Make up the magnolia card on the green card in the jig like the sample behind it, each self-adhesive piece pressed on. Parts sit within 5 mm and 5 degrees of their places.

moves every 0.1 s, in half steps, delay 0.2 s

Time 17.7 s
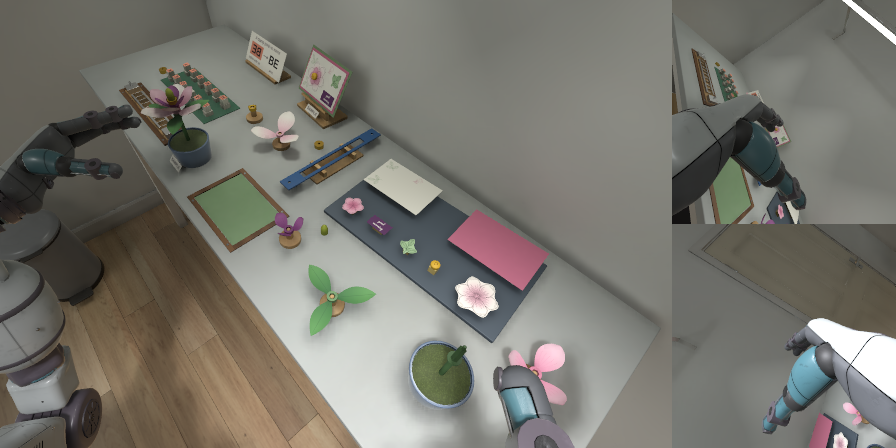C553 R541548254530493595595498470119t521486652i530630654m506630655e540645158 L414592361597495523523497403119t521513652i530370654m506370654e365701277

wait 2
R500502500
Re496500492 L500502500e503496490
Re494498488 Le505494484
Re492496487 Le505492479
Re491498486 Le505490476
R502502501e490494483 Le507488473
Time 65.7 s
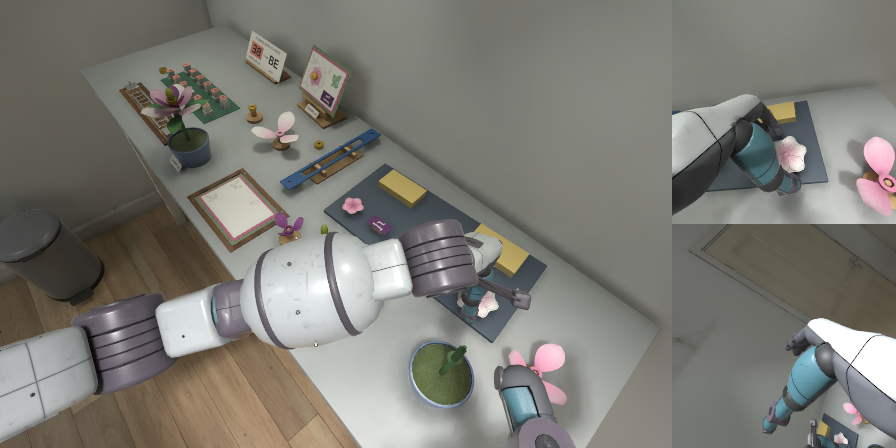C553 R541548254530493595595499470119t521486652i530630654m506630655e518623123 L567645323527595486451501413054t522493653i522392654m509446593e428626293

L500504500
hold
Lt500498500i500502500
Lt500495500i500506500
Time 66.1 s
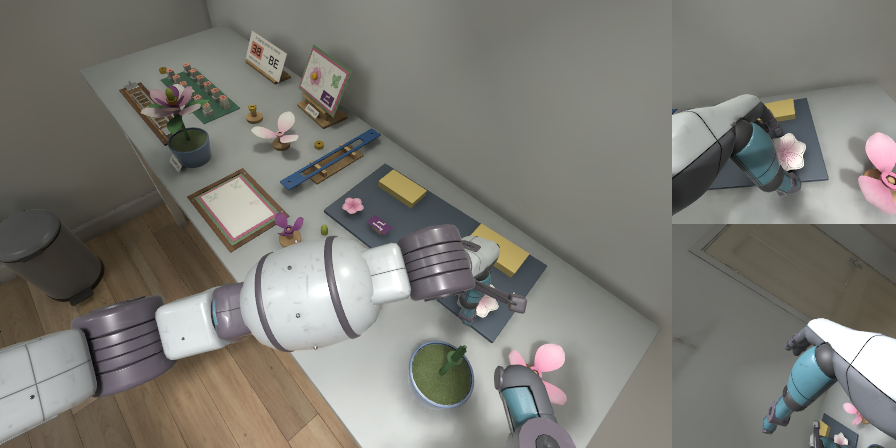C553 R541548254530493595595499470119t521486652i530630654m506630655e518623123 L567647323527595486451501413054t522493653i522392654m509446593e428626292

Lt500495500
Lt500495500i500505500
Lt500495500i500501500
hold
Lt500498500i500504500m500500498
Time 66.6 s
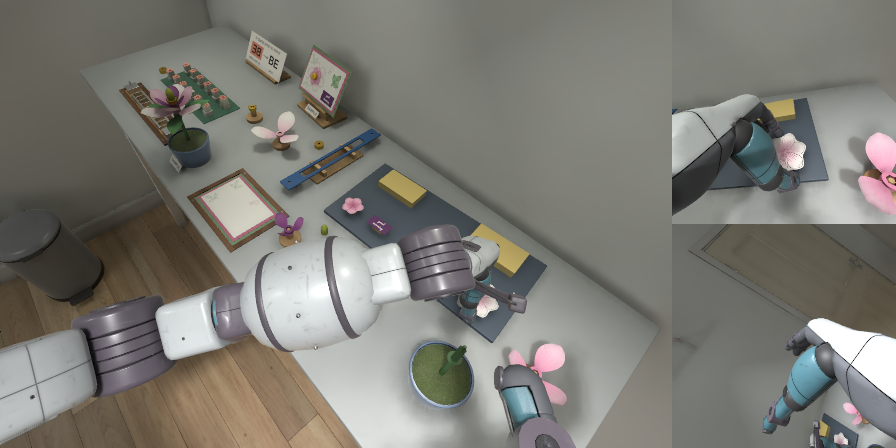C553 R541548254530493595595499470119t521486652i530630654m506630655e518623123 L567646323527595486451501413046t522487653i522396654m509446593e428626292

Lm500500496
Lt500498500
Lm500500496
Lm500500497
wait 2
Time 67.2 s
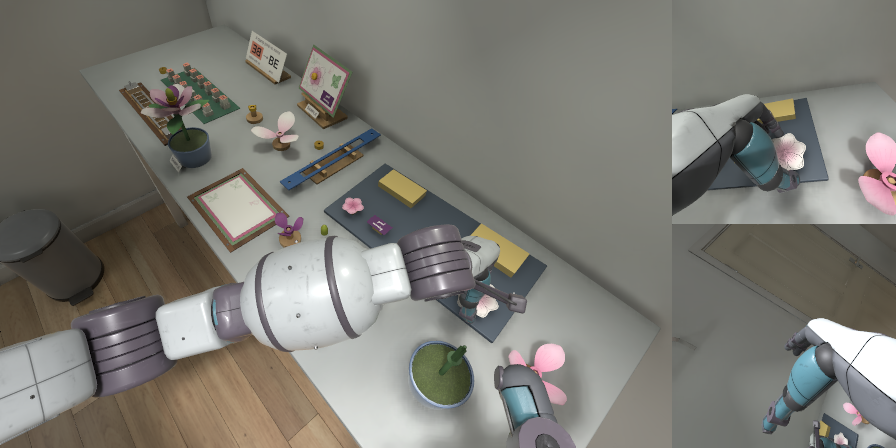C553 R541548254530493595595499470119t521486652i530630654m506630655e518623123 L567647323527595486451501413046t522488653i521397655m509446588e428626292

L500498500
hold
L500496500
hold
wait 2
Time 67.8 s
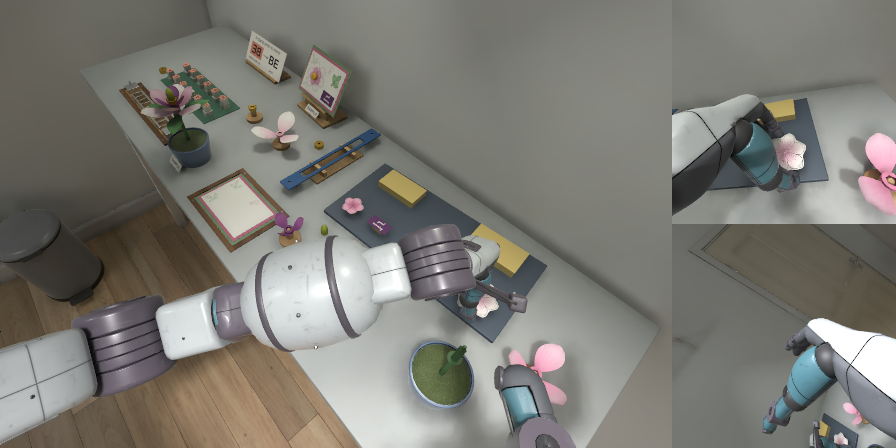C553 R541548254530493595595499470119t521486652i530630654m506630655e518623123 L567646323527595486451501413046t522488653i521397655m509446587e428626292

hold
L500498500
L500494500
L500490500
L500486500
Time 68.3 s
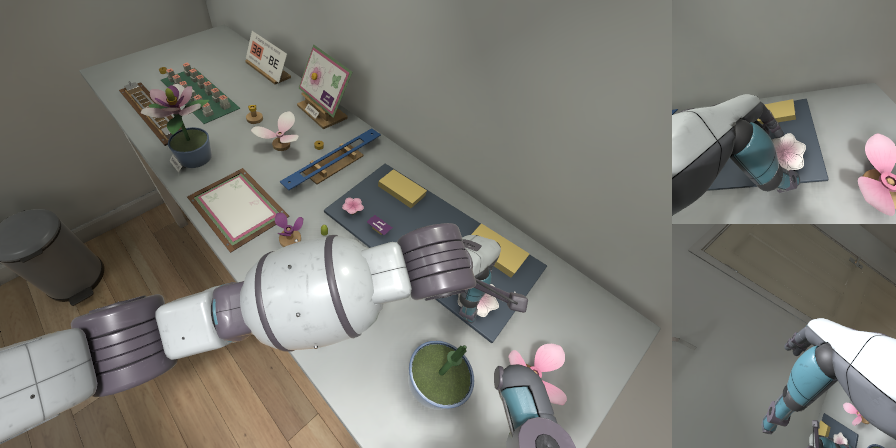C553 R541548254530493595595499470119t521486652i530630654m506630655e518623123 L567645323527595486451501413046t522488653i521397655m509446587e428626293

L500482500
L500478500
L496470502
L488464506500502500500
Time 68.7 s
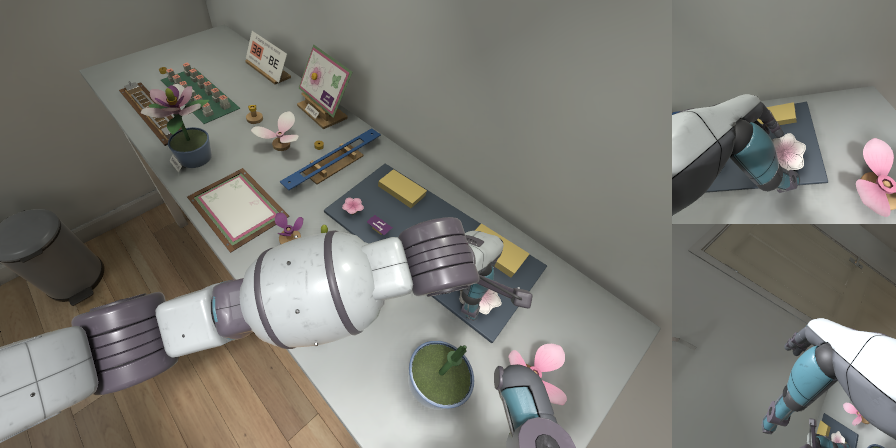C553 R541548254530493595595499470119t521486652i530630654m506630655e518623123 L567642323527595486451502413046t522488653i521397655m509446587e429625293

L472456514500504500500
L454452523500506500500e464488536
L433454535500508500500e443488545
L417460543499510502500
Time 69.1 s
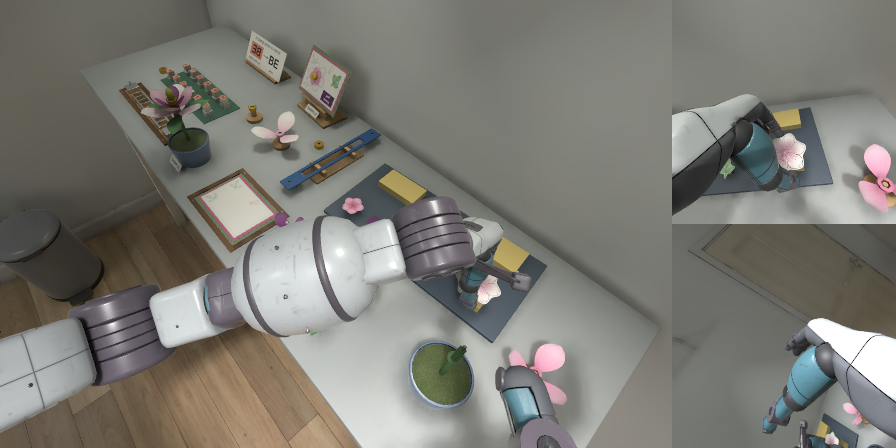C553 R541548254530493595595499470119t521486652i530630654m506630655e518623123 L562633326527595486449502414046t522488653i521397655m509446587e425623298

L412466547497510500500
L409474547497508500500
L406482548499508502500
L406484548500510500500
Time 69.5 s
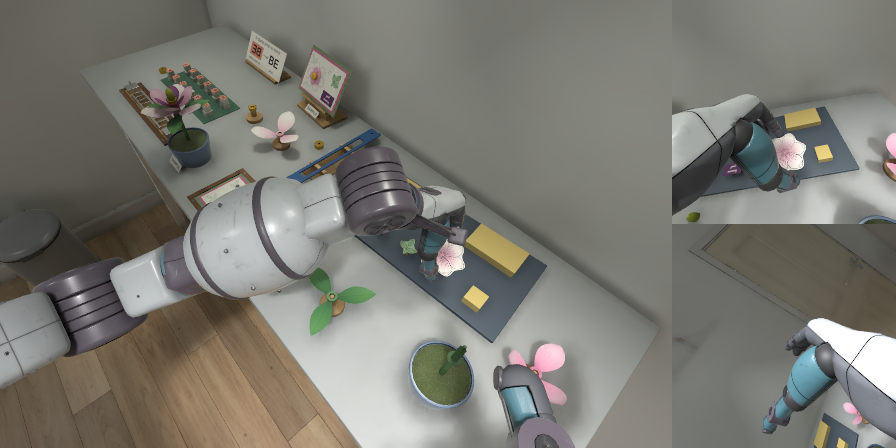C553 R541548254530493595595499470119t521486652i530630654m506630655e518623123 L543625335526595484443502418046t522488653i521397655m509446587e409622306

L408486549500510500500
L406490551499508502500
L406492551499508502500
L406496548497510500500e404476524
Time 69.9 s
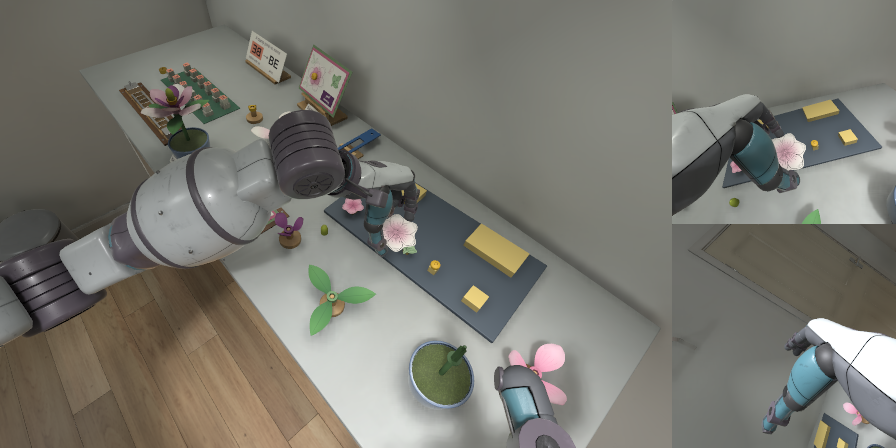C553 R541548254530493595595498470119t521486652i530630654m506630655e518623123 L523622345525595483438502422046t522488653i521397655m509446587e390620313

L406498548497510500500
L405498549500508500500
L405502549500508500500
L408504549499508502500
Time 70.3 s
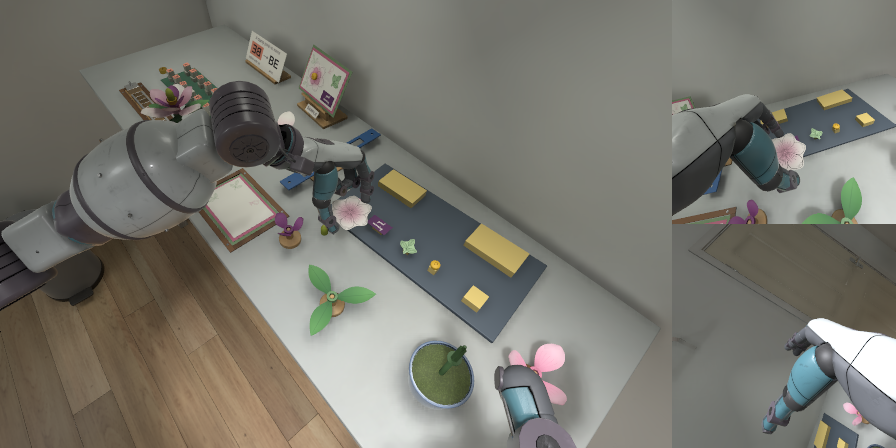C553 R541548254530493595595498470119t521486652i530630654m506630655e518623123 L503622355524595481433502426046t522488653i521397655m509446587e369615317

L408508549499508502500
L408510549499508502500
L406512548500508500500
L406514548500508500500
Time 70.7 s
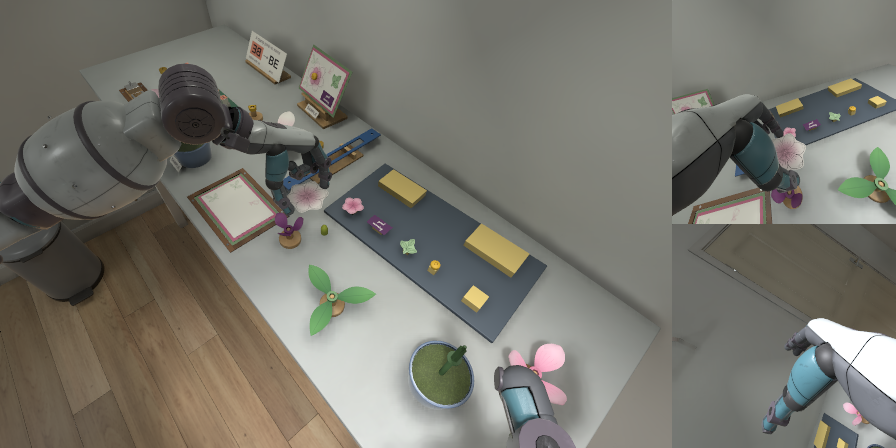C553 R541548254530493595595499470119t521486652i530630654m506630655e518623123 L483623365522595479428501430046t522488653i521397655m509446587e351609317

L406520548499510502500e440494484
L409522547499510502500
L412530547499508502500
L414534547500508500500
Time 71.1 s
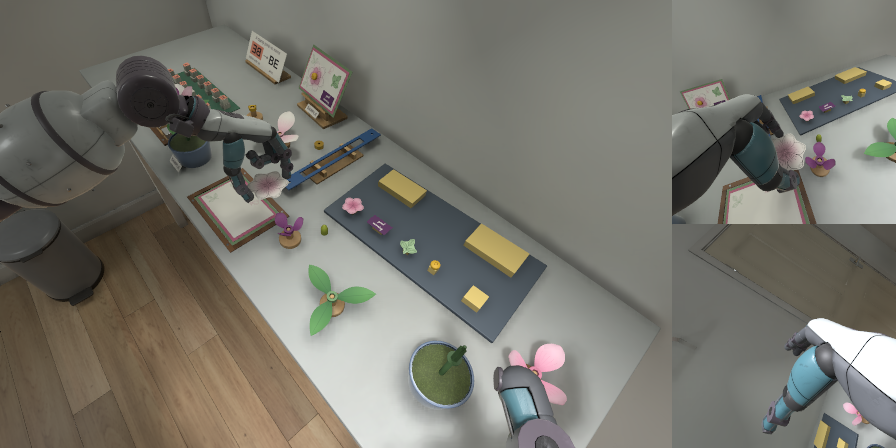C553 R541549254530493595595499470119t521486652i530630654m506630655e518623123 L463627375521595478424502435046t522488653i521397655m509446587e338608314

L421540541500508500500
L430544535499508502500
L446544527499506502500
L463542520502504501500
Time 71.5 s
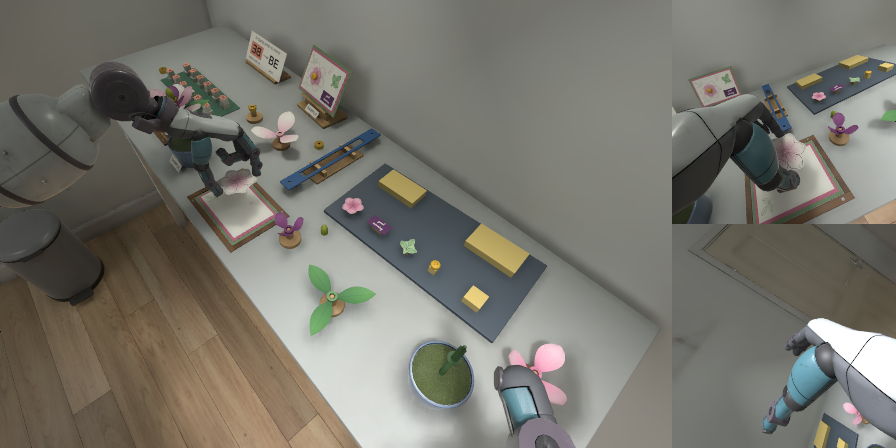C553 R541548254530493595595498470119t521486652i530630654m506630655e518623123 L446635384520595476420502440046t522488653i521397655m509446587e330609309

L479536512502502501500
L489526505
L496514502499502502500
hold
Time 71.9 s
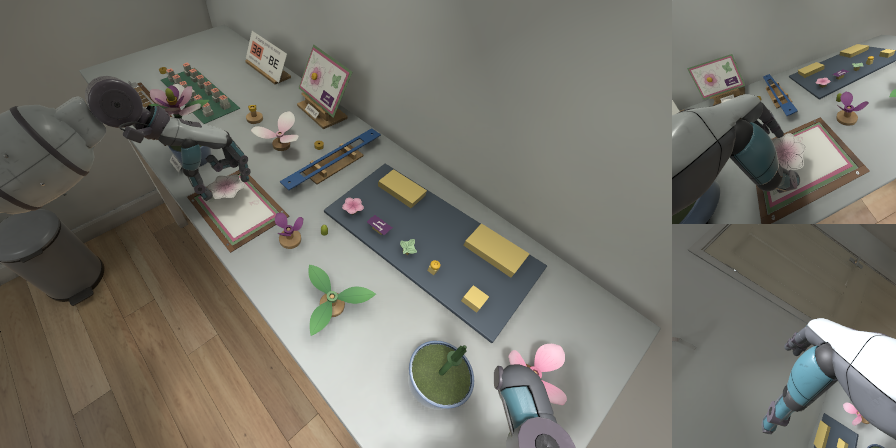C553 R541548254530493595595499470119t521486652i530630654m506630655e518623123 L440643387519595476419502442046t522488653i521397655m509446587e329612307

hold
hold
L501508498
L501516498
L500522500
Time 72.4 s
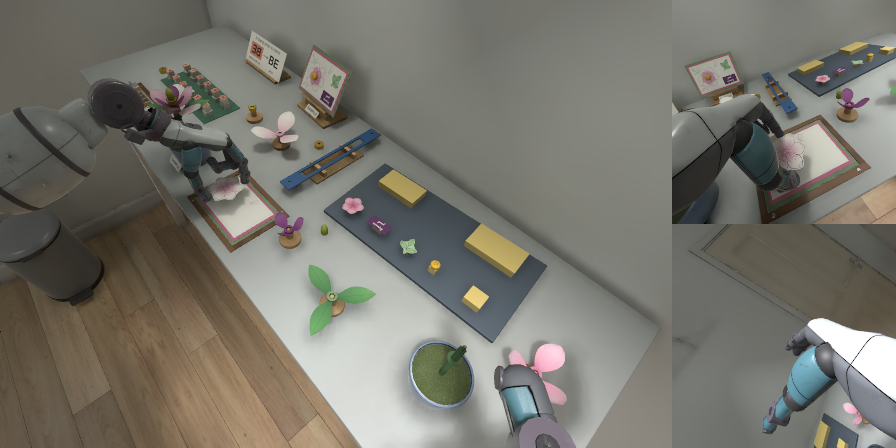C553 R541548254530493595595499470119t521486652i530630654m506630655e518623123 L440643387519595475418501442046t522488653i521397655m509446587e330611307

L502520501
L502518501
L500514500
hold
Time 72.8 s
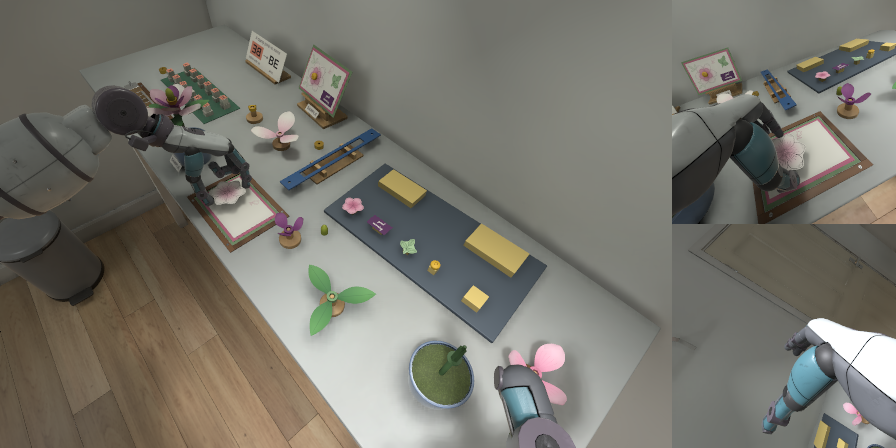C553 R541548254530493595595499470119t521486652i530630654m506630655e518623123 L440648387518595475418501442046t522488653i521397655m509446587e330613306

L500504500t499498500i500503500
Lt500499500i500501500
Lt500501500i500499500
hold
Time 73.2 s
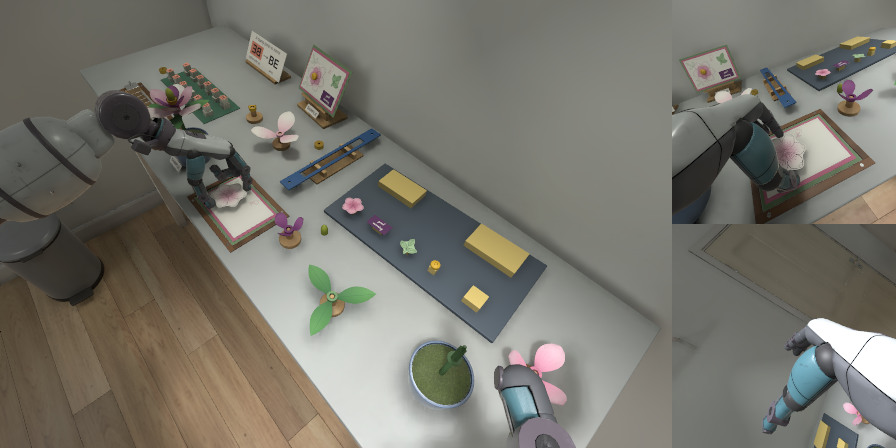C553 R541548254530493595595499470119t521486652i530630654m506630655e518623123 L440649387518595475418501442046t522488653i521397655m509446587e330613306

Lt500501500i500499500
Lt500502500i500499500
Lt500503500i500497500
Lt500504500i500495500
Lm500500503
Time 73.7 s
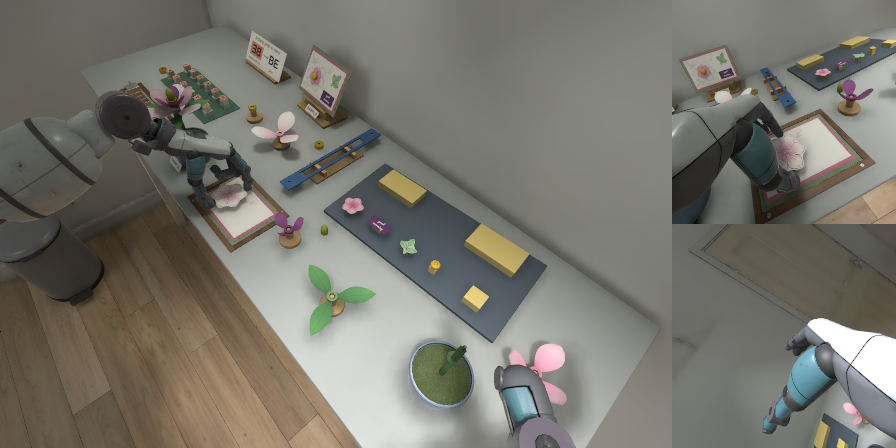C553 R541548254530493595595499470119t521486652i530630654m506630655e518623123 L440649387518595475418501442049t521490653i521395655m509446587e330613306

Lm500500504
Lm500500505
hold
hold
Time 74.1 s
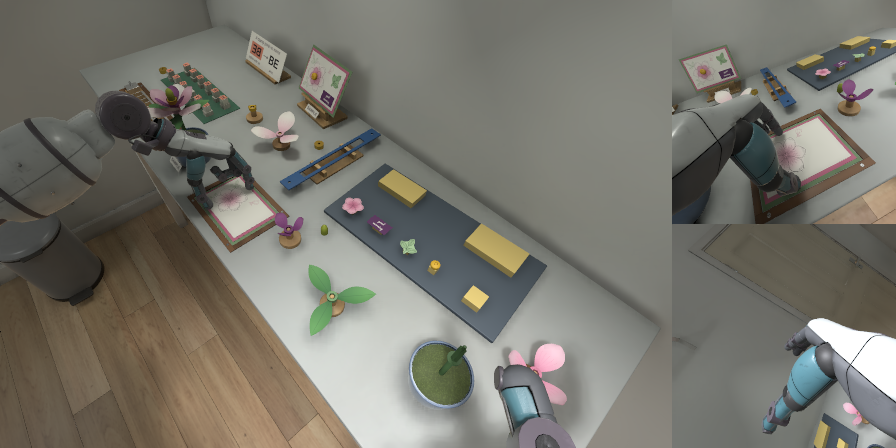C553 R541548254530493595595499470119t521486652i530630654m506630655e518623123 L440649387518595475418501442054t521493653i521391655m509446591e330613306

L495486496496502505500
L489476492493502510500
L471476482493500513500
L457490471493500513500
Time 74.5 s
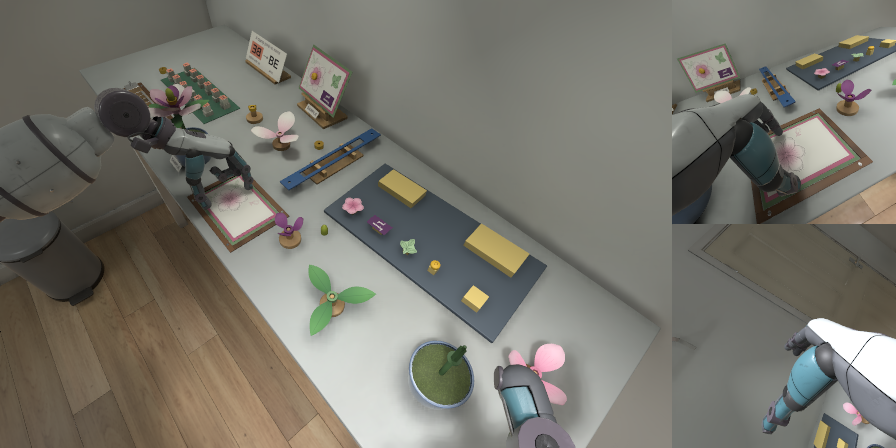C553 R541548254530493595595498470119t521486652i530630654m506630655e518623123 L439647386515595473418497443054t521493653i521391655m509446592e330611308

L457502471494500508500
L466510478495500504500
L482512487
L495510496499500502500
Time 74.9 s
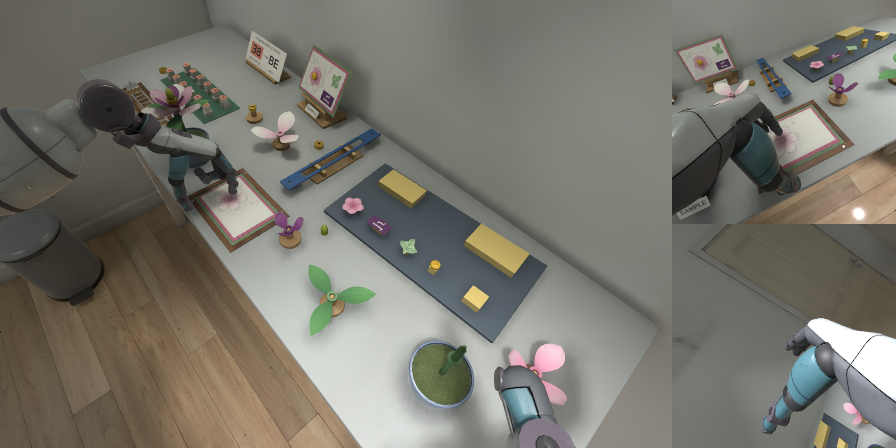C553 R541548254530493595595498470119t521486652i530630654m506630655e518623123 L431646380510595469418490443054t521493653i521391654m509446592e323609305

hold
L502504501
L500502500
L500504500
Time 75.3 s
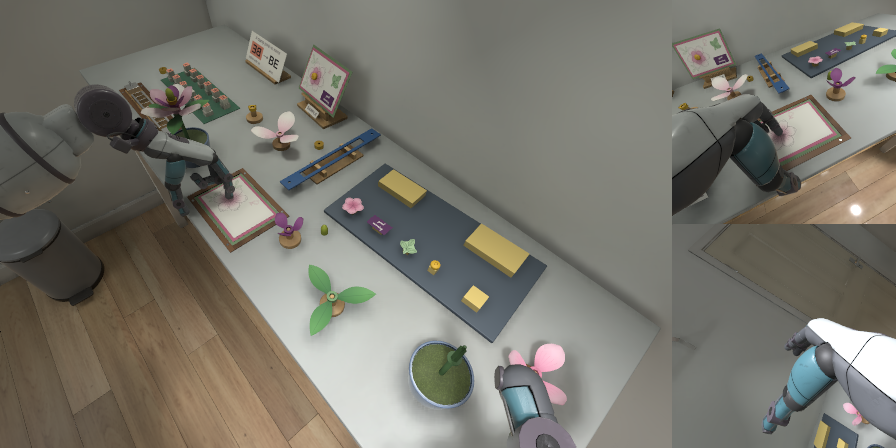C553 R541548254530493595595499470119t521486652i530630654m506630655e518623123 L430648380509595469419489443054t521493653i521391654m509446592e323610305

hold
L500502500
hold
hold
L500504500
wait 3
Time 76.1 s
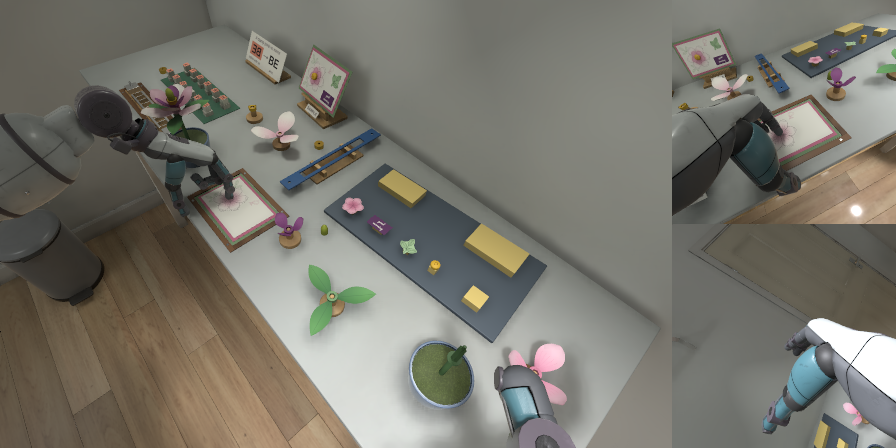C553 R541548254530493595595499470119t521486652i530630654m506630655e518623123 L430648380509595469419490443054t521493653i521391654m509446592e323610304

L500504500
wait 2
L500490500
L500476500500500500500
L500460500
L500456500
L500464500
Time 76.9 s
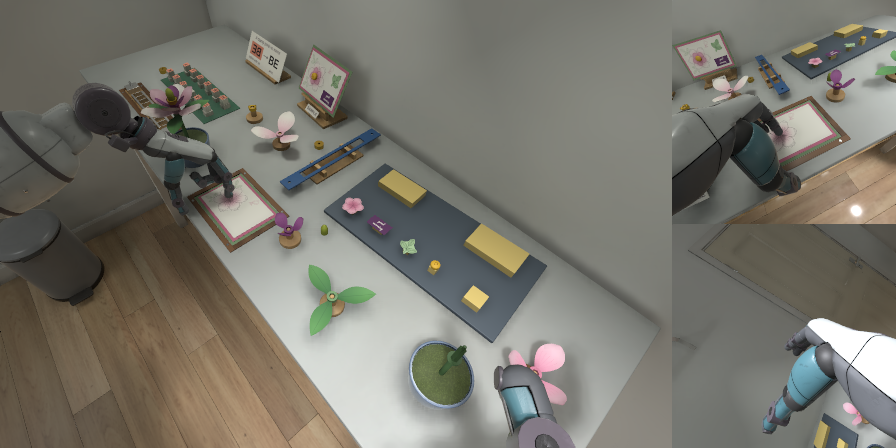C553 R541548254530493595595499470119t521486652i530630654m506630655e518623123 L430645380510595470418490443054t521493653i521391655m509446592e323609305

L500478500500502500500
L500490500
hold
hold
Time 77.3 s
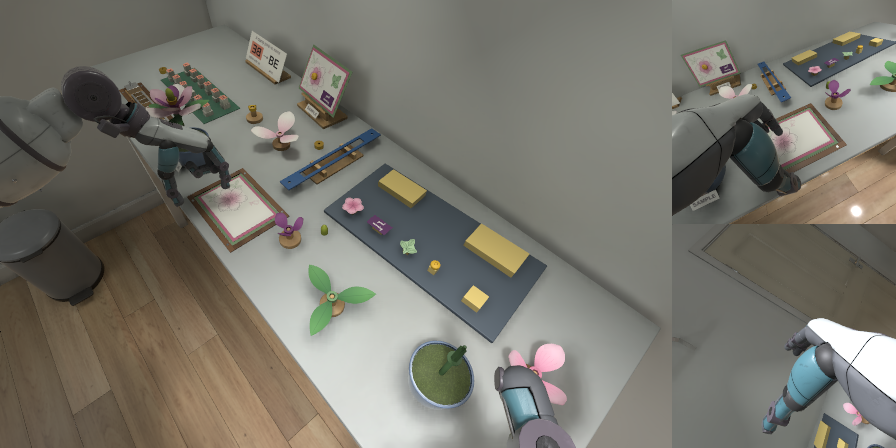C553 R541548254530493595595499470119t521486652i530630654m506630655e518623123 L430638380509595470418490443054t521493653i521391655m509446592e322607306

hold
Lt500502500i501497500m500500505
Lt500508501i503490501m499496525
Lt500516500i506485500m497471551
Lt500517499i507487500m497442553
Lt500512498i506490499m498431535
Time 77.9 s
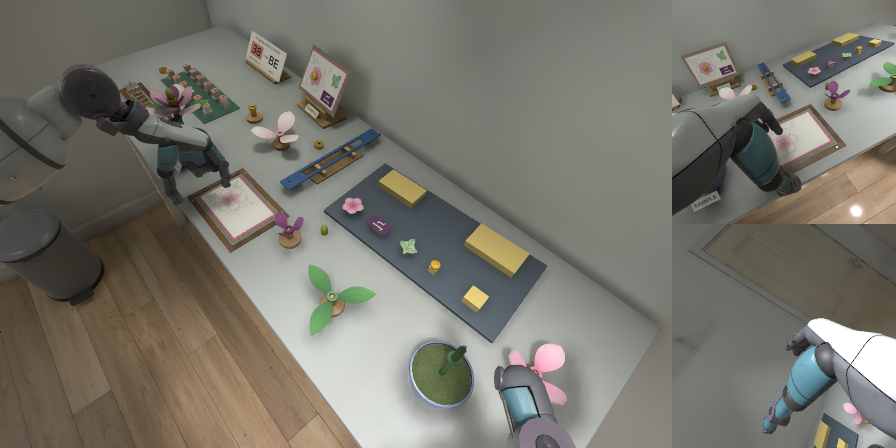C553 R541548254530493595595499470119t521486652i530630654m506630655e518623123 L430638380509595470418490444063t521498654i523384655m508445609e322607306

Li503494498m500451511
Li501497499m501476501
hold
L500498500500498500500t500499500i500499500m500502500
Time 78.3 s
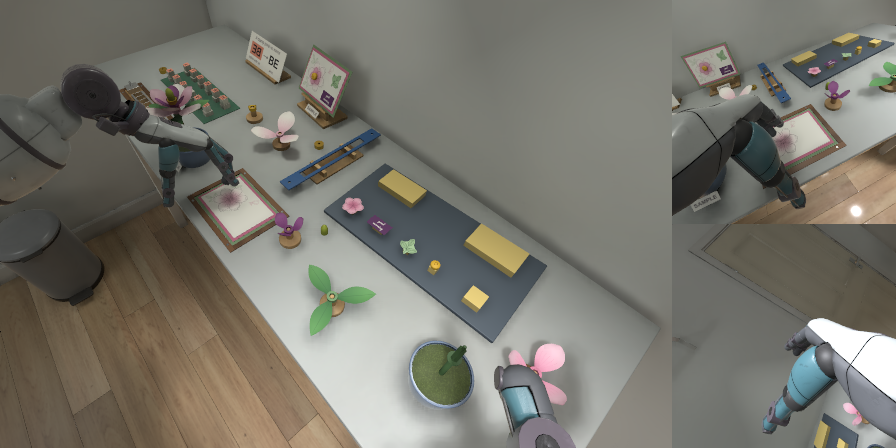C553 R541548254530493595595499470119t521486652i530630654m506630655e518623123 L430638380509595470418490444119t521513652i530374655m505374655e322607306

L500488500502494501500t500496501i500504500m500508500
L503476500503490502500t500492501i500508500m500511500
L510460500503486502500t500490501i500510500m500511500
L520448497502480504500t500489501i500510500m500511500
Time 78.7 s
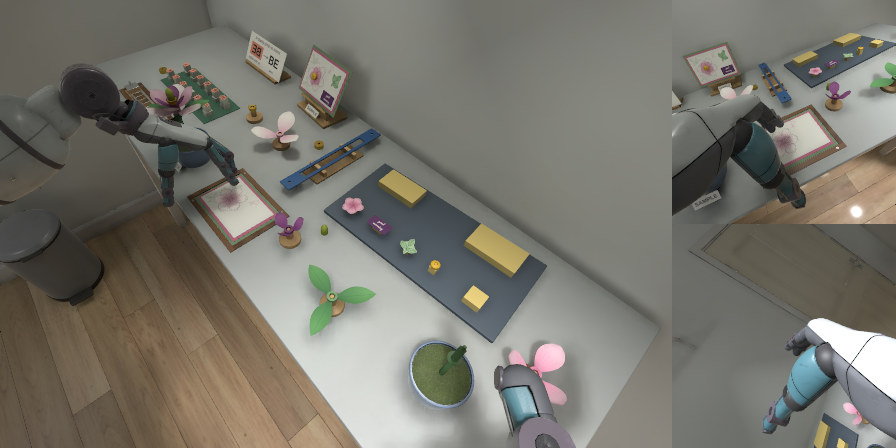C553 R541548254530493595595499470119t521486652i530630654m506630655e518623123 L430636380510595471420490441114t521511653i530376655m506376655e322606306

L540440497504472505500t500490500i500510500m500511500
L557438497506468509500t500489500i500510500m500511500
L572446496506466509500t500490500i500511500m500511500
L582456496507466507500t500490500i500511500m500511500
